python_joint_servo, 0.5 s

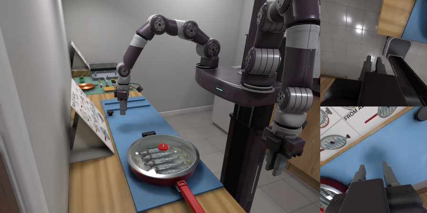R joints 4 55 15 79 0 29 16, 532 -220 120, 4 0 -100, -33 -94 -1, 47. L joints 60 11 51 99 1 19 -61, 216 458 172, 0 0 -100, 1 -100 0, 15. Torso joints 867. Base. Camera 721 796 577, -34 -86 -39, -93 36 2
right.servo_j([0.066, 0.954, 0.255, 1.380, -0.002, 0.508, 0.273])
right.gripper.move(0.047)
left.servo_j([1.051, 0.194, 0.886, 1.724, 0.013, 0.336, -1.057])
left.gripper.move(0.015)
torso.move(0.867)
base.move(0.000, 0.000, 0.000)

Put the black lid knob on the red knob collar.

right.servo_j([0.355, 1.283, 0.116, 0.976, -0.010, 0.691, 0.135])
left.servo_j([1.051, 0.194, 0.886, 1.725, 0.011, 0.335, -1.055])
